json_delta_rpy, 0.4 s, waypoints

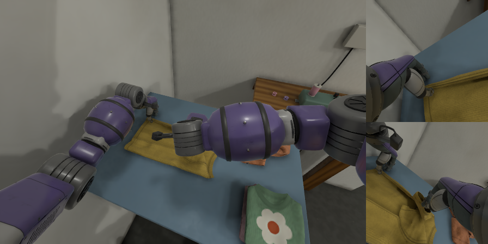R 501 25 91, 19 -2 -98, 97 -13 19, 0, tips 13 48 123, 22 47 125, 3 52 127, -12 47 122. L 638 217 15, -3 0 -100, -100 9 3, 29, tips 15 -25 124, 21 -68 125, 4 -69 125, -13 -68 122. Base. Head 8 48. Camera 152 11 544, 66 9 -74, 14 -99 0

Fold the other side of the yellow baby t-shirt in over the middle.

{"right": {"position": {"x": 0.1, "y": 0.1, "z": -0.1}, "thumb": {"thumb_x": 8.2, "thumb_y": 37.3, "thumb_z": -24.6}, "index": {"index_x": -4.3, "index_y": -23.5, "index_z": -13.5}, "middle": {"middle_x": 1.5, "middle_y": -15.8, "middle_z": -9.3}, "ring": {"ring_x": 0.0, "ring_y": 0.4, "ring_z": -0.4}}, "left": {"position": {"x": -5.6, "y": 1.0, "z": -0.4}, "rotation": {"roll": 0.1, "pitch": -0.5, "yaw": 0.0}, "grip": 0.18, "thumb": {"thumb_x": 0.1, "thumb_y": -4.0, "thumb_z": 0.0}, "index": {"index_x": 0.0, "index_y": 8.4, "index_z": 0.0}, "middle": {"middle_x": 0.0, "middle_y": 6.5, "middle_z": 0.0}, "ring": {"ring_x": 0.0, "ring_y": 8.2, "ring_z": 0.0}}, "base": {"forward": -0.2, "left": -0.1, "turn_left": 0.0}}
